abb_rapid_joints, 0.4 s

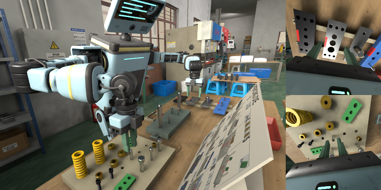R joints 104 66 -92 103 86 -84 33, 469 -381 84, 1 0 -100, -9 100 0, 24. L joints 101 67 -92 121 82 -83 -30, 400 317 67, 0 0 -100, 100 10 0, 72. Torso joints 461. Base. Camera 784 -653 377, -64 71 -28, 75 66 -6
T_ROB_R: MoveAbsJ [104.4,65.7,-91.6,103.1,86.2,-84.2,32.6], vmax, fine, tool0;
T_ROB_R: g_MoveTo 24.4;
T_ROB_L: MoveAbsJ [101.2,67.4,-92.2,121.2,81.9,-83.0,-29.9], vmax, fine, tool0;
T_ROB_L: g_MoveTo 72.0;
Set_torso [461.3];
Set_base [0.0,0.0,0.0];

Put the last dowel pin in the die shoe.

T_ROB_R: MoveAbsJ [102.6,65.4,-92.0,102.6,85.0,-82.2,32.6], vmax, fine, tool0;
Set_base [0.0,-0.1,0.0];
